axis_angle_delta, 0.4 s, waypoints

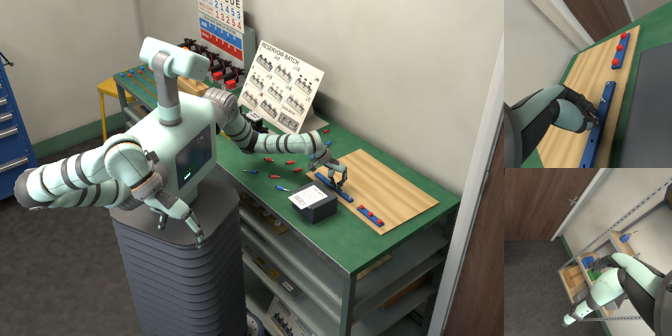R 355 -433 504, 0 0 -100, 100 0 0, 81, tips 13 -10 103, 18 89 104, 3 90 105. L 398 405 39, 0 0 -100, -89 -46 0, 3, tips 12 -32 105, 20 -48 106, 6 -46 106. Base. Camera 901 -1059 1284, -40 69 -60, 88 48 -4

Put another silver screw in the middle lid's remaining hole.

right position: 0.0 0.0 0.0; rotation: -0.61 0.74 -0.27 0.2
left position: -0.3 0.3 2.4; rotation: -0.50 0.20 0.84 0.4; gripper: 0.2; thumb: 0.0 -0.1 0.0; index: 0.0 0.1 0.0; middle: 0.0 0.1 -0.1
base: 0.0 0.0 0.0
